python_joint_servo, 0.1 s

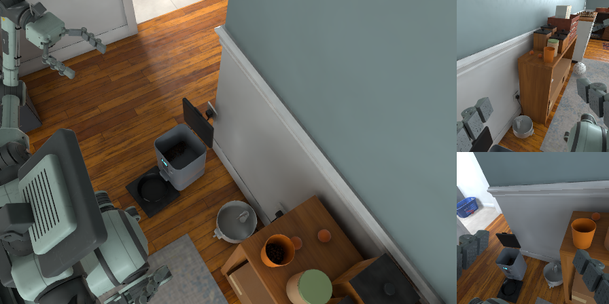R joints 18 68 67 136 -62 98 49, 314 -301 1001, 80 48 -37, 32 -85 -41, 116. L joints 18 65 45 113 -48 91 -4, 377 320 1004, 44 -85 -27, -84 -50 22, 116. Torso joints 124. Camera 296 -342 1757, 31 31 -90, 84 -54 10
right.servo_j([0.315, 1.186, 1.175, 2.377, -1.086, 1.713, 0.849])
right.gripper.move(0.116)
left.servo_j([0.322, 1.132, 0.787, 1.975, -0.843, 1.590, -0.070])
left.gripper.move(0.116)
torso.move(0.124)

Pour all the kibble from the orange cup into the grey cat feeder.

left.servo_j([0.382, 1.104, 0.754, 1.981, -0.869, 1.613, -0.043])
